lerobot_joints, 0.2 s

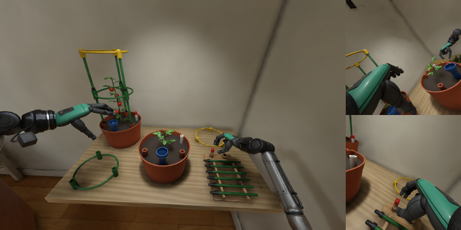R joints 30 20 5 87 44 -58 -5, 648 -288 104, 25 36 -90, 96 -1 27, 32, tips 15 23 125, 24 70 125, 6 70 126, -10 40 66, -21 39 60. L joints 36 42 0 102 89 -61 -35, 587 229 307, 41 -45 -79, -54 59 -61, 96, tips 15 9 124, 21 -102 125, 4 -103 125, -12 -103 122, -27 -98 105. Torso joints 200. Base. Head -4 19. Camera 175 -7 574, 87 -7 -49, -7 -100 1
{"right_j1.pos": 30.3, "right_j2.pos": 20.2, "right_j3.pos": 5.5, "right_j4.pos": 86.7, "right_j5.pos": 43.8, "right_j6.pos": -58.2, "right_j7.pos": -5.0, "right_grip.pos": 33, "right_thumb_x.pos": 14.9, "right_thumb_y.pos": 23.2, "right_thumb_z.pos": 124.6, "right_index_x.pos": 23.9, "right_index_y.pos": 70.3, "right_index_z.pos": 125.4, "right_middle_x.pos": 6.3, "right_middle_y.pos": 70.2, "right_middle_z.pos": 125.5, "right_ring_x.pos": -10.0, "right_ring_y.pos": 40.3, "right_ring_z.pos": 66.1, "right_little_x.pos": -21.0, "right_little_y.pos": 38.8, "right_little_z.pos": 60.0, "left_j1.pos": 35.5, "left_j2.pos": 42.0, "left_j3.pos": -0.1, "left_j4.pos": 102.4, "left_j5.pos": 89.2, "left_j6.pos": -61.3, "left_j7.pos": -35.1, "left_grip.pos": 100, "left_thumb_x.pos": 15.1, "left_thumb_y.pos": 8.8, "left_thumb_z.pos": 124.1, "left_index_x.pos": 21.1, "left_index_y.pos": -102.4, "left_index_z.pos": 125.3, "left_middle_x.pos": 4.0, "left_middle_y.pos": -102.6, "left_middle_z.pos": 125.3, "left_ring_x.pos": -12.5, "left_ring_y.pos": -102.9, "left_ring_z.pos": 121.6, "left_little_x.pos": -27.2, "left_little_y.pos": -98.4, "left_little_z.pos": 105.3, "t1.pos": 200.4, "forward.pos": 0.0, "left.pos": 0.0, "turn_left.pos": 0.0, "pan.pos": -4.1, "tilt.pos": 18.9}

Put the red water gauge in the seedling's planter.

{"right_j1.pos": 31.3, "right_j2.pos": 18.4, "right_j3.pos": 7.4, "right_j4.pos": 84.7, "right_j5.pos": 41.0, "right_j6.pos": -58.8, "right_j7.pos": 2.6, "right_grip.pos": 33, "right_thumb_x.pos": 15.1, "right_thumb_y.pos": 23.1, "right_thumb_z.pos": 124.6, "right_index_x.pos": 23.9, "right_index_y.pos": 70.3, "right_index_z.pos": 125.4, "right_middle_x.pos": 6.3, "right_middle_y.pos": 69.8, "right_middle_z.pos": 125.6, "right_ring_x.pos": -9.9, "right_ring_y.pos": 40.3, "right_ring_z.pos": 66.7, "right_little_x.pos": -20.4, "right_little_y.pos": 38.7, "right_little_z.pos": 59.9, "left_j1.pos": 35.5, "left_j2.pos": 41.9, "left_j3.pos": -0.1, "left_j4.pos": 102.4, "left_j5.pos": 89.2, "left_j6.pos": -61.3, "left_j7.pos": -35.1, "left_grip.pos": 100, "left_thumb_x.pos": 15.2, "left_thumb_y.pos": 8.9, "left_thumb_z.pos": 124.3, "left_index_x.pos": 21.1, "left_index_y.pos": -102.4, "left_index_z.pos": 125.5, "left_middle_x.pos": 4.0, "left_middle_y.pos": -101.9, "left_middle_z.pos": 125.8, "left_ring_x.pos": -12.6, "left_ring_y.pos": -102.9, "left_ring_z.pos": 121.5, "left_little_x.pos": -28.0, "left_little_y.pos": -101.3, "left_little_z.pos": 103.8, "t1.pos": 200.4, "forward.pos": -0.2, "left.pos": 0.0, "turn_left.pos": 0.0, "pan.pos": -4.1, "tilt.pos": 19.0}
